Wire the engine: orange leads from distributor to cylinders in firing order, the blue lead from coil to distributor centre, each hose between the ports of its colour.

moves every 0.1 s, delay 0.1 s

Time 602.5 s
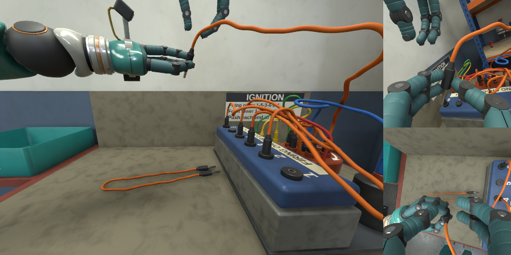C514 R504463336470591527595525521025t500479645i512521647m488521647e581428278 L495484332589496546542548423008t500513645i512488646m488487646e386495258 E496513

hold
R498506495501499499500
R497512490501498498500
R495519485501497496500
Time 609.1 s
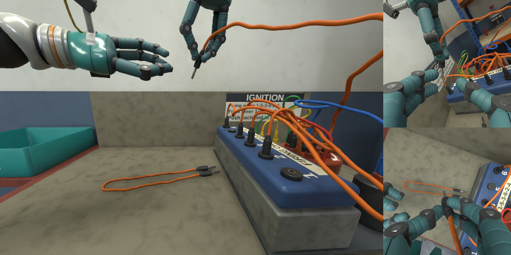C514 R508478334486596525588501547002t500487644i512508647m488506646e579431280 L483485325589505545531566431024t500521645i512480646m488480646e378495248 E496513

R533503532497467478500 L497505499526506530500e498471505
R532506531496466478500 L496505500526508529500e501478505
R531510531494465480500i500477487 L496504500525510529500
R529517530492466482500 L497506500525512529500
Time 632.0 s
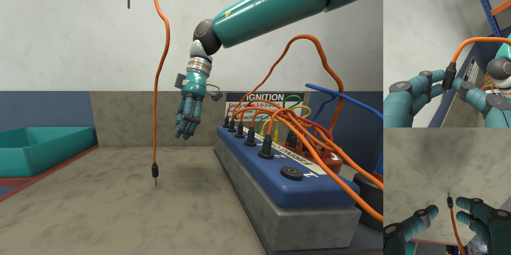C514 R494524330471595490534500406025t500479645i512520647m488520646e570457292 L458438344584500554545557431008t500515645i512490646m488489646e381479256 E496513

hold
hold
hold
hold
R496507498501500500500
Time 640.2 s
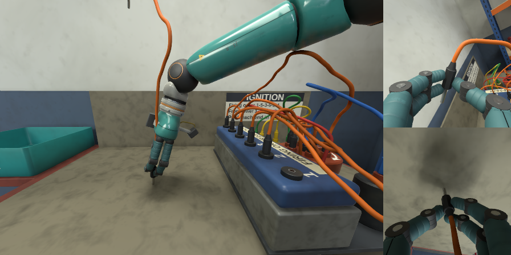C514 R476546323465594494534507406000t500490644i512513647m488501643e560468295 L458438344584500554545557431008t500515645i512490646m488489646e381479256 E496513

Rt500518491m500492496
hold
hold
Rt500509496i500487495m500496498 Li500509497m500512495
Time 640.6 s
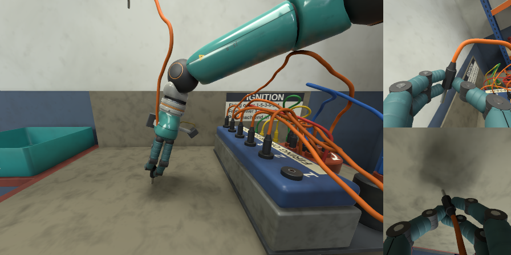C514 R476546323465594494534507406000t500491643i512514647m488498642e560468295 L458438344584500554545557431008t500515645i512490646m488489646e381479256 E496513

Rt500500499i500499500m500501500
Rt500499500i500501500m500502500
Rt500498500i500503500m500503500
Rt500497500i500503499m500504500
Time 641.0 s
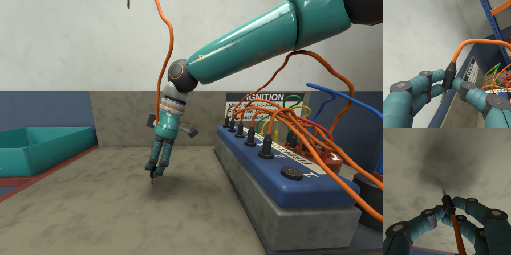C514 R476546323465594494534507406001t500489644i512516648m488499642e560468295 L458438344584500554545557431008t500515645i512490646m488489646e381479256 E496513

Rt500493500i500506499m500514502
Rt500493501m500520504
Rt500494501i500504499m500523504
Rt500496501i500502499m500521503
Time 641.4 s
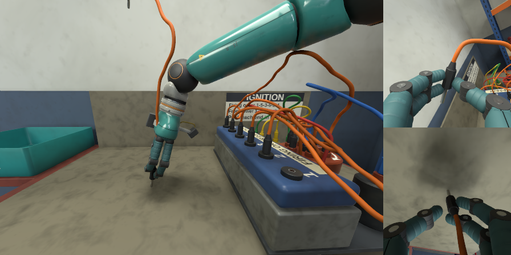C514 R476546323465594494534507406014t500484644i512522647m488508643e560468295 L458438344584500554545557431008t500515645i512490646m488489646e381479256 E496513

Rt500497501i500499499m500517503
Ri500497499m500513502
Ri500497500m500504502
Ri500496500m500494500
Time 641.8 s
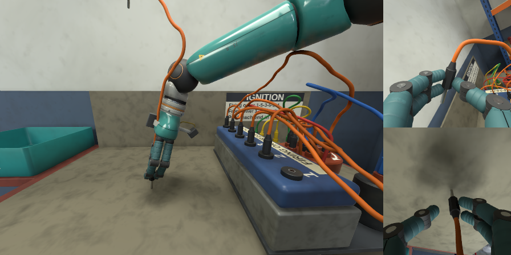C514 R476546323465594494534507406029t500480645i512524646m488529647e560468295 L458438344584500554545557431008t500515645i512490646m488489646e381479256 E496513

Rm500490499
R501500500500503500500m500491499
R501500499500508501500
R501499499500512502500
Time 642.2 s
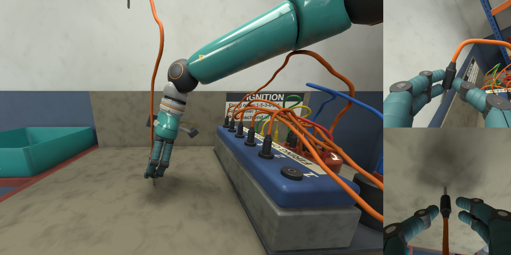C514 R476546323465594495532506406025t500479645i512520646m488522647e560468295 L458438344584500554545557431008t500515645i512490646m488489646e381479256 E496513

R502499499500513502500
R502499499500513501500
R501500498500512501500
R501500498500512501500
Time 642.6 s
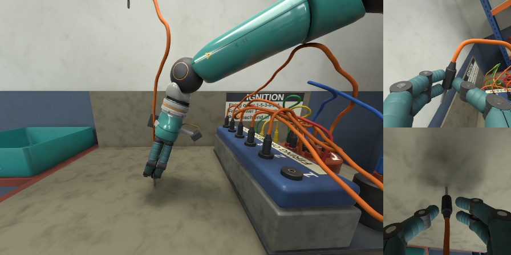C514 R477546323463593501514507401023t500479645i512520646m488520647e562464294 L458438344584500554545557431008t500515645i512490646m488489646e381479256 E496513

R502499499500513501500
R501499499500510501500
R500500499500505501500
hold
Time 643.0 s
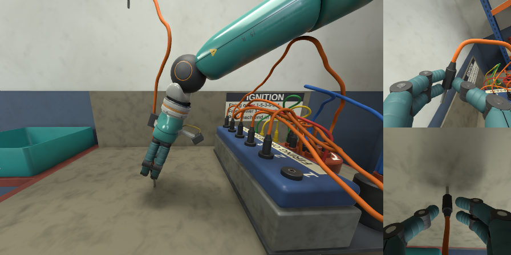C514 R477546322462592508497508400023t500479645i512520646m488520647e563460294 L458438344584500554545557431008t500515645i512490646m488489646e381479256 E496513

R500500500
hold
hold
hold
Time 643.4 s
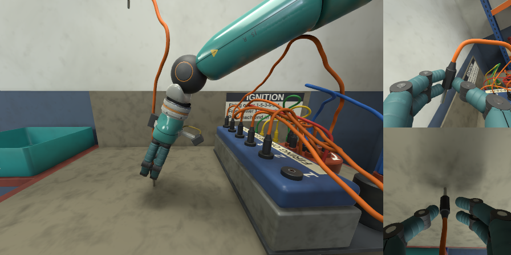C514 R477546322461592509495507400023t500479645i512520646m488520647e563460294 L458438344584500554545557431008t500515645i512490646m488489646e381479256 E496513

hold
hold
hold
R500501502501500500500t500503500i500497500m500496500
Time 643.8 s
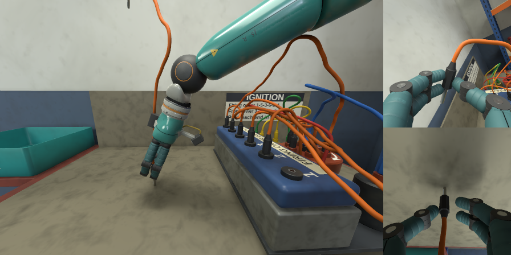C514 R477546322461592509496507400023t500479645i512520646m488520647e563460294 L458438344584500554545557431008t500515645i512490646m488489646e381479256 E496513

R500501503503501500500t500504500i500496500m500495500
R500501503t500504500m500495500
Rt500504500i500496500m500495500
Rt500504500i500496500m500495500
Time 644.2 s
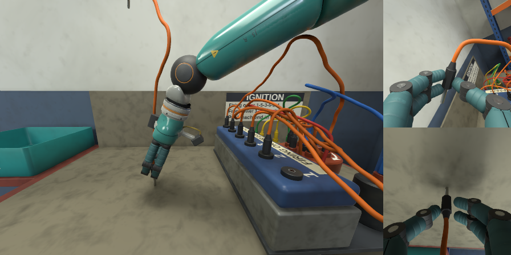C514 R477546323462592511495510401017t500483645i512517646m488516647e562459293 L458438344584500554545557431008t500515645i512490646m488489646e381479256 E496513

Rt500504500i500496500m500495500
Rt500504500i500496500m500495500
Rt500504500i500496500m500495500
Rt500499500i500501500m500495500
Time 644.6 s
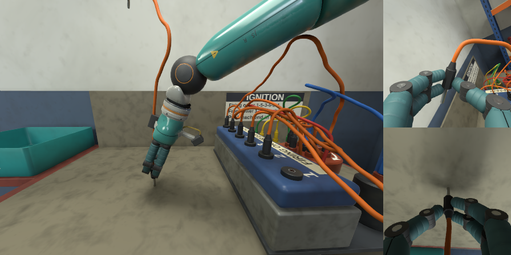C514 R477546323462592511495510401009t500487645i512513646m488511647e562459293 L458438344584500554545557431008t500515645i512490646m488489646e381479256 E496513

Rt500505498i500497499m500496498
Rt500515493i500490496m500490495
Rt500519490i500486494m500488493
Rt500517492
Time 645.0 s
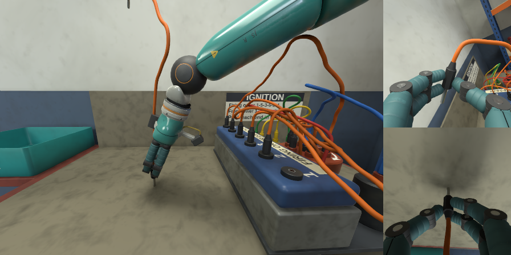C514 R477546323462592511495510401006t500488645i512512646m488509647e562459293 L458438344584500554545557431008t500515645i512490646m488489646e381479256 E496513

Rm500487494
Ri500486494m500486494
Rt500516492
hold
R501497500t500517491i500485493m500485493
R501490501500499499500t500518491
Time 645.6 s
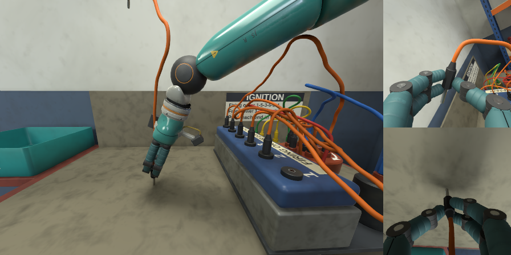C514 R477546323462592511495510401004t500490644i512512646m488509646e562459293 L458438344584500554545557431008t500515645i512490646m488489646e381479256 E496513

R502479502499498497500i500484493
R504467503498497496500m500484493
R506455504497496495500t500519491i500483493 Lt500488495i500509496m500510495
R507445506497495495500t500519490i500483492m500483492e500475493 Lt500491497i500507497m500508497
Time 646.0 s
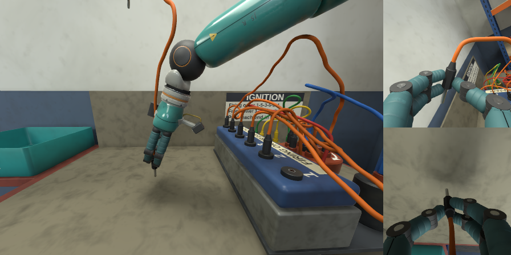C514 R478538324464593509498509400003t500490644i512512646m488509646e563455293 L458438344584500554545557431008t500515645i512490646m488489646e381479256 E496513

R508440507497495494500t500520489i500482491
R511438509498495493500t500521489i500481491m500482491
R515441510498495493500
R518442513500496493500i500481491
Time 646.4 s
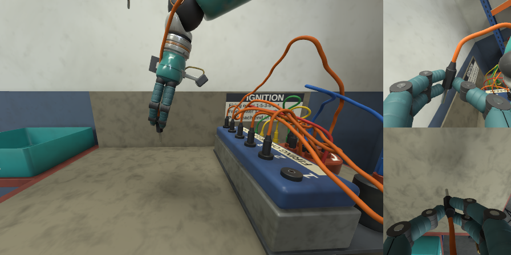C514 R482513327472596503505505400001t500491644i512511646m488508646e563445289 L458439344584500554545557431009t500515646i512490646m488489646e381479256 E496513

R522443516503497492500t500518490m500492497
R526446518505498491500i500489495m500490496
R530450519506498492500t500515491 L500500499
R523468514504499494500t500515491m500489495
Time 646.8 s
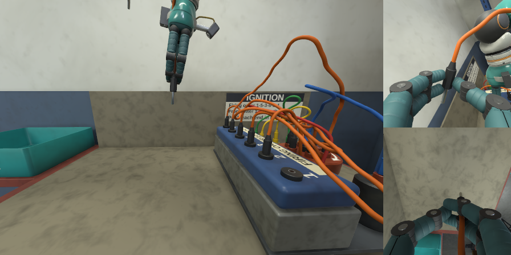C514 R492488334483598505511507401000t500498641i512503643m488501643e561435285 L458439344584500554545556431009t500515646i512490646m488489646e381479256 E496513

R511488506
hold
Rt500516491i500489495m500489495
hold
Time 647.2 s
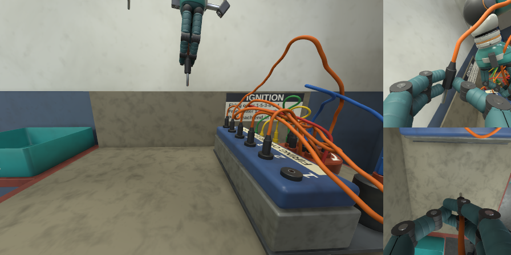C514 R498480337488599508512510401000t500498642i512502643m488500643e561432283 L458439344584500554545556431009t500515646i512490646m488489646e381479256 E496513

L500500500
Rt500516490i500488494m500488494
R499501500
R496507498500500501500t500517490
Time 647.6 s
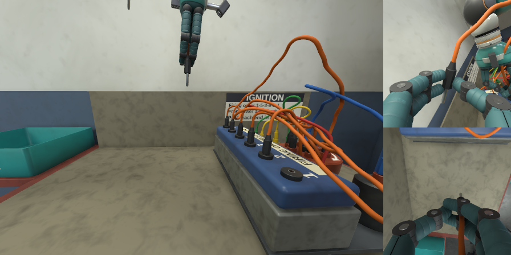C514 R498480337488599509512510401000t500498642i512502644m488500643e561432283 L458439344584500554545556431009t500515646i512490646m488489646e381479256 E496513

R491515495500501502500m500488494
R485525492499502503500
R479533490499503504500
R477540489499504505500m500487494
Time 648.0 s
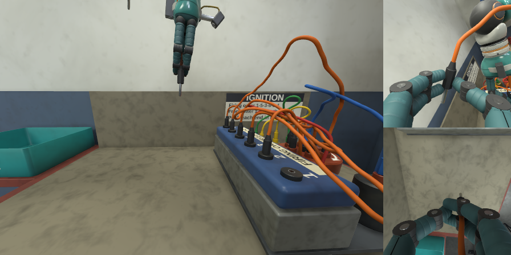C514 R493488335485599508510510401000t500498642i512502644m488500643e561434285 L458439344584500554545556431009t500515646i512490646m488489646e381479256 E496513

R478541489499504505500
R481540490499503505500
R484539491499503505500
R487539492499503505500i500488494
